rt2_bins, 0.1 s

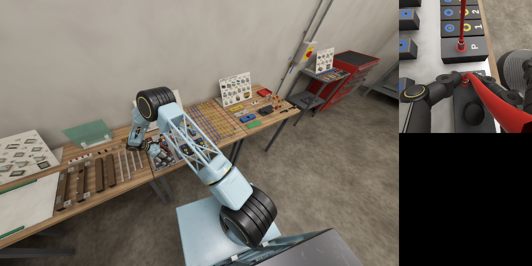R 640 239 938, 1 -68 -73, -100 -4 2, 10, tips 0 -18 175, 30 101 174, 0 15 177, -30 94 176. Base. Head -17 49. Camera 15 181 1834, 63 -20 -75, -30 -96 0

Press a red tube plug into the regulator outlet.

0 128 128 128 128 128 128 229 128 125 128 128 128 128 128 131 128 128 128 128 128 128 128 128 128
